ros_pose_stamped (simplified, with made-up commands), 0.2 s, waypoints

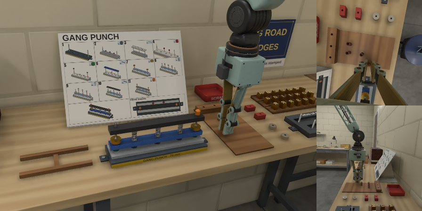R 796 140 45, 0 0 -100, -100 -1 0, 13. Camera 142 645 533, 81 -33 -48, -35 -94 6
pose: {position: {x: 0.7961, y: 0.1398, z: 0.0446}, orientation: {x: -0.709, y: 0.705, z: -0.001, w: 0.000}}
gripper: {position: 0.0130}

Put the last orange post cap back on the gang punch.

pose: {position: {x: 0.7958, y: 0.1434, z: 0.0786}, orientation: {x: -0.709, y: 0.705, z: 0.000, w: 0.000}}
gripper: {position: 0.0004}
